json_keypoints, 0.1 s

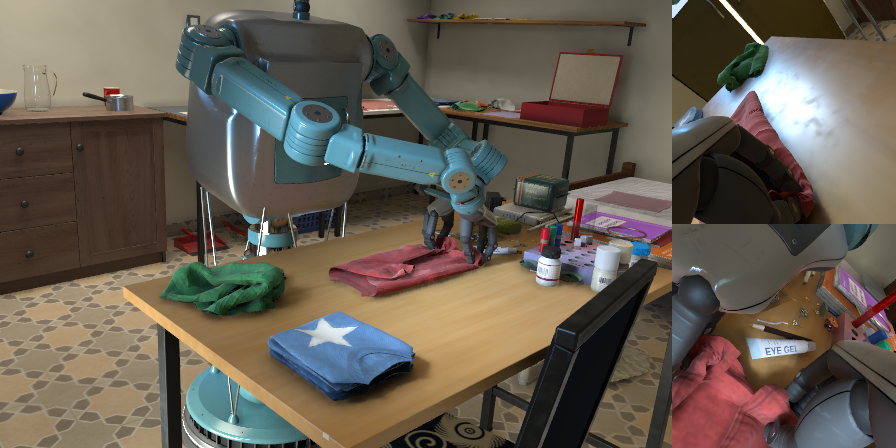R 512 143 15, -1 -3 -100, 6 100 -3, 1, tips 16 42 121, 20 59 124, 4 58 123. L 408 146 14, -1 -9 -100, 6 99 -9, 0, tips 15 -43 121, 21 -56 124, 4 -55 123. Base. Camera 1250 -905 440, -72 64 -28, 66 75 4
{"right": {"points": [512.3, 146.2, 134.9, 511.0, 132.2, 15.2, 512.3, 153.1, 14.6], "thumb": [15.9, 42.5, 121.3], "index": [19.7, 58.9, 124.4], "middle": [4.5, 58.1, 123.5]}, "left": {"points": [409.2, 155.9, 133.9, 408.9, 155.6, 13.5, 407.8, 135.7, 15.3], "thumb": [15.3, -43.1, 121.3], "index": [21.1, -56.0, 124.2], "middle": [4.2, -55.1, 123.0]}, "base": [0.0, 0.0, 0.000]}

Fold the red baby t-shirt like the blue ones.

{"right": {"points": [512.9, 143.8, 131.8, 511.6, 129.8, 12.2, 512.8, 149.8, 11.5], "thumb": [18.5, 64.0, 111.3], "index": [19.8, 40.4, 116.8], "middle": [4.8, 51.5, 120.9]}, "left": {"points": [408.8, 154.3, 133.0, 408.3, 154.1, 12.6, 407.2, 134.2, 14.3], "thumb": [18.3, -63.3, 111.7], "index": [19.9, -39.5, 117.0], "middle": [4.2, -48.6, 121.0]}}
